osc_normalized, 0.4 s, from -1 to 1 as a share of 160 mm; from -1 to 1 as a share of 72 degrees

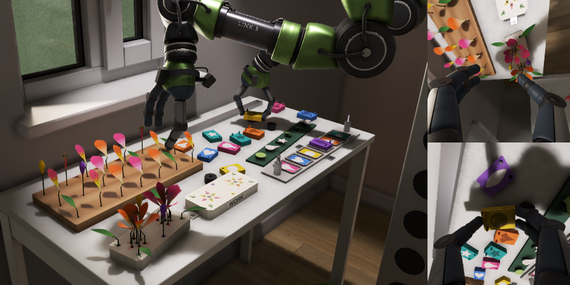R 498 -147 51, 0 0 -100, -87 -50 0, 52, tips 0 -35 145, 12 35 147, -12 35 147. L 317 422 221, 24 14 -96, -92 35 -18, 64, tips 0 41 146, 12 -40 147, -12 -40 147. Base. Camera -318 1021 608, 58 -69 -43, -76 -65 4

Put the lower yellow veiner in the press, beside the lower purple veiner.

[-0.391, 0.079, 0.018, 0.002, 0.002, 0.540, 0.41, 0.000, 0.009, 0.003, 0.000, 0.000, 0.000, 0.000, 0.000, 0.000, 0.000, 0.000, 0.000, 0.000, 0.000, 0.000, -0.02, 0.000, 0.000, 0.000, 0.000, 0.000, 0.000, 0.000, 0.000, 0.000, 0.000, 0.000, 0.000]
